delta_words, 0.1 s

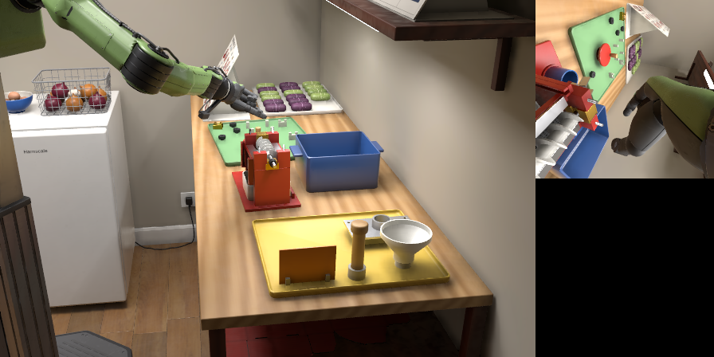R -25 531 1665, 84 53 10, -17 8 98, 27, tips 15 18 124, 15 76 125, 6 44 74, -10 40 66. Base. Camera 763, 0 40 91, 100 1 0

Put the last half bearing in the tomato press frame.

R left 5 up 5 near 10 tipnear 7 tipright 4 open 1t500500500i500500500m500500500r500500500 B500500500
